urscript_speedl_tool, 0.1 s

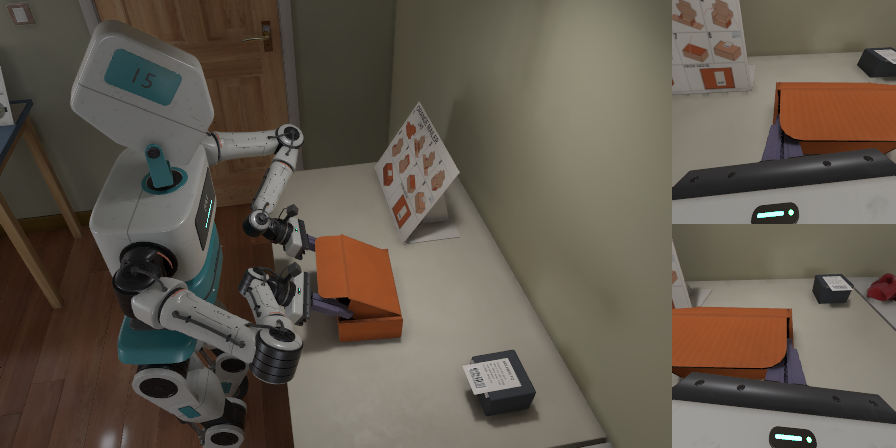R 7 1051 824, 85 53 8, 2 12 -99, 2. L -13 1053 1036, 84 53 7, 16 -12 -98, 2. Base. Camera 1156, -1 67 74, 100 2 0

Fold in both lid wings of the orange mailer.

speedl(in_tool([0.000, 0.000, 0.000, 0.00, 0.00, 0.00]), a=5) # right
rq_move(255) # right
speedl(in_tool([0.000, 0.000, 0.000, 0.00, 0.00, 0.00]), a=5) # left
rq_move(255) # left
set_base([0.000, 0.000, 0.00])
